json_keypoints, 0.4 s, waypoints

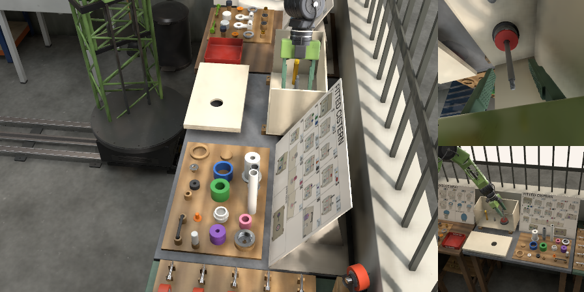R 907 145 929, 32 -29 -90, 68 73 1, 67. Base. Camera 1702 -682 1819, -58 39 -71, 58 82 -2
{"arm": {"points": [868.5, 180.1, 1036.5, 878.0, 113.0, 928.4, 936.9, 176.5, 928.9]}, "base": [0.0, 0.0, 0.000]}

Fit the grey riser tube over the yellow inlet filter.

{"arm": {"points": [871.1, 176.4, 1101.9, 880.1, 109.0, 994.0, 939.0, 172.4, 994.0]}, "base": [0.0, 0.1, 0.000]}
